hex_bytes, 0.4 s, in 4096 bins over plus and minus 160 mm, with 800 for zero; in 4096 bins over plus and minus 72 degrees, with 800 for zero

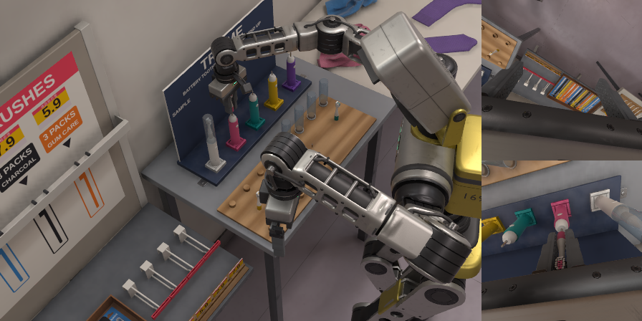R -134 1335 1288, 0 100 0, -60 -1 -80, 12. L 6 1037 683, 0 100 0, -27 0 -96, 110. Base. Camera 1514, -6 77 63, 100 8 0

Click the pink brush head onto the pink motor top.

80080183A800800800FFF800800800800800800000800800800
